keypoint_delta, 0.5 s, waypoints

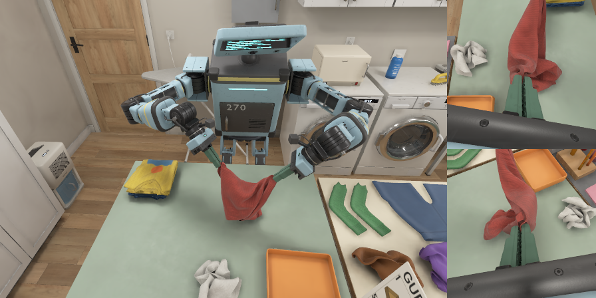R -28 594 666, 56 73 -40, -39 -20 -90, 3. L 171 593 592, -68 73 4, 27 20 94, 2. Base. Camera 869, -1 62 78, 100 1 0

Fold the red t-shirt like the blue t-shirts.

R477433498516495525520493514 L519434531493495490496496498 B500500500
